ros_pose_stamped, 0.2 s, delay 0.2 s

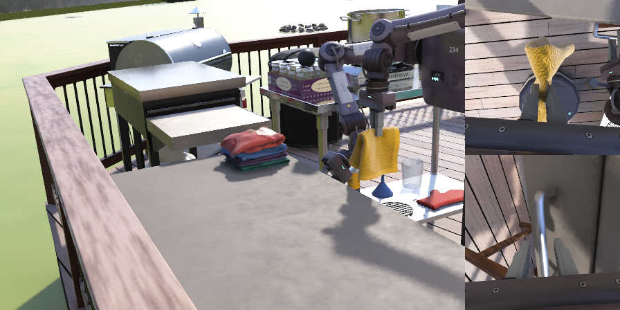R 562 -115 713, 82 -1 -58, 58 0 82, 31. L 487 100 942, 0 0 -100, 0 -100 0, 9. Base. Camera 1440 1338 1375, -35 -89 -30, -92 39 -7
right_pose: {position: {x: 0.5625, y: -0.1151, z: 0.7135}, orientation: {x: 0.629, y: 0.627, z: 0.324, w: 0.327}}
right_gripper: {position: 0.0313}
left_pose: {position: {x: 0.4868, y: 0.1001, z: 0.9424}, orientation: {x: 1.000, y: -0.001, z: -0.001, w: 0.000}}
left_gripper: {position: 0.0093}
base: {forward: 0.0000, left: 0.0000, turn_left: 0.000}

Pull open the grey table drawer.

right_pose: {position: {x: 0.5771, y: -0.1150, z: 0.7041}, orientation: {x: 0.628, y: 0.626, z: 0.325, w: 0.327}}
left_pose: {position: {x: 0.4866, y: 0.1000, z: 0.9426}, orientation: {x: 1.000, y: 0.000, z: -0.001, w: -0.001}}
left_gripper: {position: 0.0052}
base: {forward: 0.0003, left: -0.0001, turn_left: 0.000}
